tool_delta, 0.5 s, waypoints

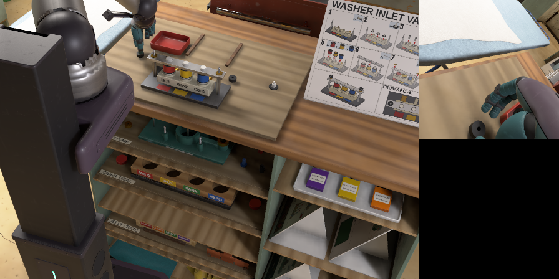R -196 926 1423, 0 100 0, -18 0 98, 33, tips 15 23 124, 24 71 125, 7 71 125, -10 40 64, -22 39 56. Base. Camera 1856, 2 68 73, 100 -3 0

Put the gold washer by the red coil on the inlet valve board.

R500500499500500500503t500496501i499505501m499496498r500500501l501500502 B500500500
